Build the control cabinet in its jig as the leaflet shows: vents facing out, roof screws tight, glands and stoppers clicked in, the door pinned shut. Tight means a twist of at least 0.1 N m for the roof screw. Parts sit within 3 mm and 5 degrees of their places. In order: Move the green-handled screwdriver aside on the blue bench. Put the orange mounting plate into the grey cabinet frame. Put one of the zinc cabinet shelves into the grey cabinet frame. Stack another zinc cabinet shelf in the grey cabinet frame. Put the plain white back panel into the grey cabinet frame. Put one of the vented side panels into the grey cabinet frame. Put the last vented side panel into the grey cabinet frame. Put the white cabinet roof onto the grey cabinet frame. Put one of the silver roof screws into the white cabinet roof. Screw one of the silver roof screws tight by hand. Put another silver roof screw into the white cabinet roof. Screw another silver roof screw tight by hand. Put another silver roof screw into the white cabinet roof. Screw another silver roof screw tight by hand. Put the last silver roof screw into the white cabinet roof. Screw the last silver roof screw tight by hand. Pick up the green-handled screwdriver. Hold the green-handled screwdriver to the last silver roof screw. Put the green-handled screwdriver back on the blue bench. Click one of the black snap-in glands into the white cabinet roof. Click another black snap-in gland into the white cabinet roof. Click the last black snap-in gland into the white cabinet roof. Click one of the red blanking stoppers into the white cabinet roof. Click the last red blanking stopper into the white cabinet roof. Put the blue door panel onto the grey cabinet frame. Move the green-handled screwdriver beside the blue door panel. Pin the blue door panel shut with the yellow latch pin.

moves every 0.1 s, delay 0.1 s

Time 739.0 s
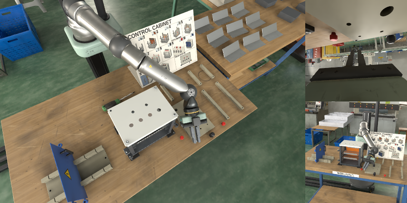C561 R554672292520553417597500523010e466618383

R503471503
R502466502
R502459503
R499456502
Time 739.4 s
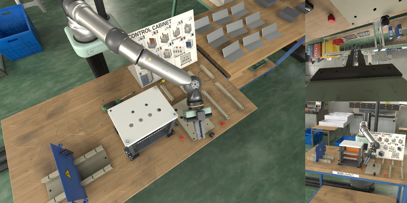C561 R556658294520553417597500524010e465610382

R497455500
R496453500e491474498
R494450500e489474497
R490449500e487471497
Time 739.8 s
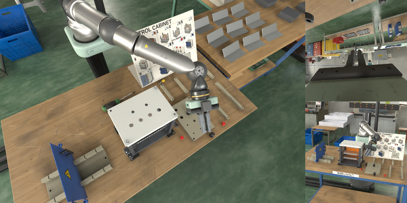C561 R554638294520553417597500524010e462597381

R486451501500501500500e484470498
R477457503500502500500
R467464504500503500500
R456476506500505500500
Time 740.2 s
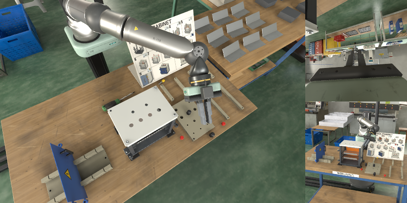C561 R546617295518552417598500522010e454583380

R451488508500506500500e457465493
R448496508501506500500e457470495
R447499508501506500500e460472499
R447500509501507500500e462473503
